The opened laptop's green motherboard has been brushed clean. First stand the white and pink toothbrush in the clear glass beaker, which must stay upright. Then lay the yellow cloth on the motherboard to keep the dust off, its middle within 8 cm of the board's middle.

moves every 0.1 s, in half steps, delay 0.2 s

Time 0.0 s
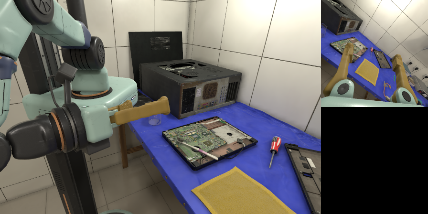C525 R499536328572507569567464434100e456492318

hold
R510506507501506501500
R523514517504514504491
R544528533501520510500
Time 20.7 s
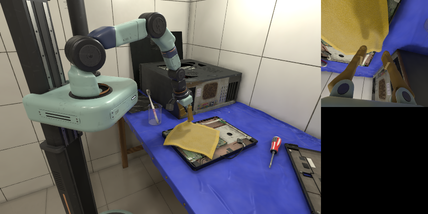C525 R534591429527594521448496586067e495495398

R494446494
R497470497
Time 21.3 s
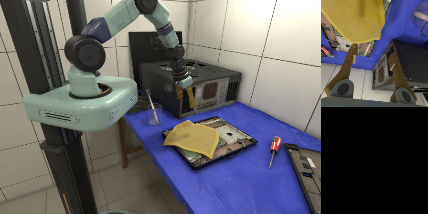C525 R533578428527594521448496586080e490485394

hold
hold
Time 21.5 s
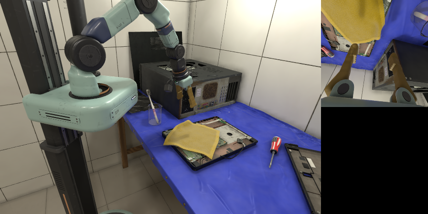C525 R533578428527594521448496586080e490485394

hold
hold
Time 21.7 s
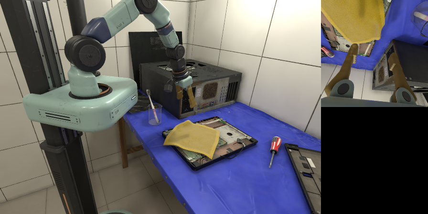C525 R533578428527594521448496586080e490485394

hold
hold
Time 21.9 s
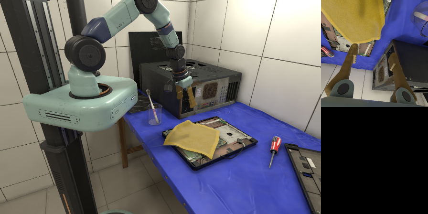C525 R533578428527594521448496586080e490485394

hold
hold
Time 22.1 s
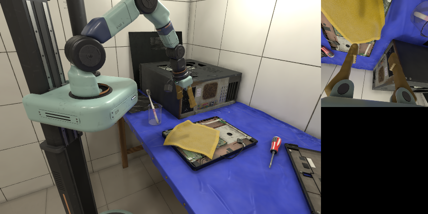C525 R533578428527594521448496586080e490485394

done
